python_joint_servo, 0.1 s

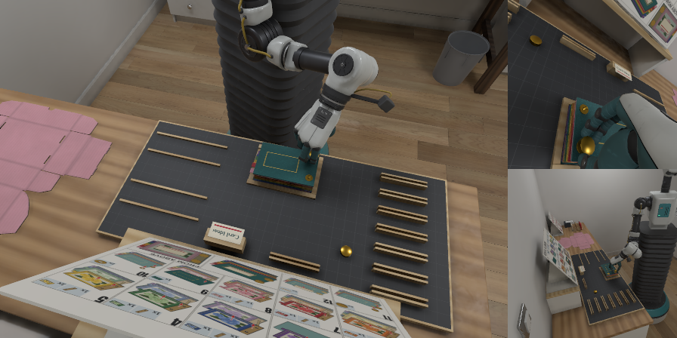R joints 10 6 96 -32 -104 75, 400 -368 78, -6 1 -100, 8 -100 -1, 18, tips 14 25 124, 24 58 126, 6 58 125, -10 43 56, -22 41 51. Torso joints 428. Base. Camera 601 -789 725, -37 38 -85, 75 66 -3
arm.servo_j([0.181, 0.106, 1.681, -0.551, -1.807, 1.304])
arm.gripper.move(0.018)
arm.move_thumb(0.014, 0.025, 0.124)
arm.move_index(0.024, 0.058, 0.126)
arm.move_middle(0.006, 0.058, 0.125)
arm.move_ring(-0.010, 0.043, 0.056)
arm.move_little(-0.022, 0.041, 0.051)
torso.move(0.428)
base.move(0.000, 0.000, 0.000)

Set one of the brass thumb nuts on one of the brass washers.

arm.servo_j([0.185, 0.102, 1.671, -0.562, -1.811, 1.307])
arm.gripper.move(0.024)
arm.move_thumb(0.015, 0.022, 0.124)
arm.move_index(0.024, 0.063, 0.126)
arm.move_middle(0.006, 0.062, 0.125)
arm.move_ring(-0.010, 0.042, 0.056)
arm.move_little(-0.021, 0.041, 0.051)
base.move(0.000, 0.000, 0.001)
